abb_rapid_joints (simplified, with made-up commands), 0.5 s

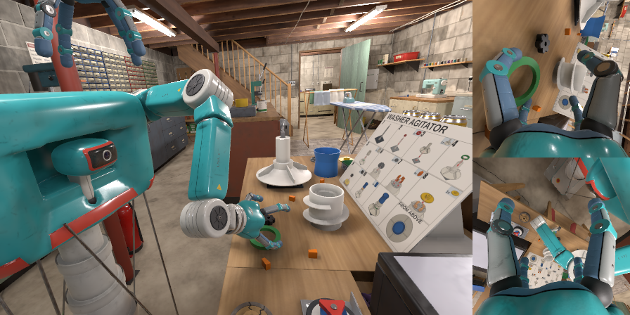R joints 119 36 -48 95 126 -115 11, 287 -48 444, 0 0 -100, 0 100 0, 126, tips 0 -73 123, 72 0 123, 0 72 123, -72 0 123. L joints 106 6 -124 80 85 -97 22, 487 152 60, 37 80 -48, -50 60 62, 105, tips 0 57 123, 61 0 122, 0 -61 122, -57 0 123. Torso joints 387. Base. Camera 588 -310 380, -34 89 -30, 94 33 -8
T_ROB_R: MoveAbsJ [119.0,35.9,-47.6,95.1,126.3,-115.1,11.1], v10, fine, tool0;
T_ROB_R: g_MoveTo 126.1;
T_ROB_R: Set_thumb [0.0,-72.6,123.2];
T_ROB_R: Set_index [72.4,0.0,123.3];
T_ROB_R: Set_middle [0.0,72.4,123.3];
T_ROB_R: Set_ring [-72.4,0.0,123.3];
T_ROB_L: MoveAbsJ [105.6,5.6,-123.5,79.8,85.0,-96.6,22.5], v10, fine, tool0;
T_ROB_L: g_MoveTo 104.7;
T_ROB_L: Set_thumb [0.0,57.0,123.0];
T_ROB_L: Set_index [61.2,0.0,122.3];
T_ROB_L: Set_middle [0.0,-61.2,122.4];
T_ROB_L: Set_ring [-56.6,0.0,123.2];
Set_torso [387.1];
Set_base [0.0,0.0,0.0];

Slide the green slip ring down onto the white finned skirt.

T_ROB_R: MoveAbsJ [119.1,35.9,-47.6,95.0,126.3,-115.1,11.1], v10, fine, tool0;
T_ROB_L: MoveAbsJ [116.0,20.7,-124.0,99.5,85.4,-95.6,24.0], v300, fine, tool0;
T_ROB_L: g_MoveTo 89.1;
T_ROB_L: Set_thumb [0.0,56.9,123.5];
T_ROB_L: Set_index [40.8,0.0,123.6];
T_ROB_L: Set_middle [0.0,-41.3,124.0];
T_ROB_L: Set_ring [-57.1,0.0,122.7];
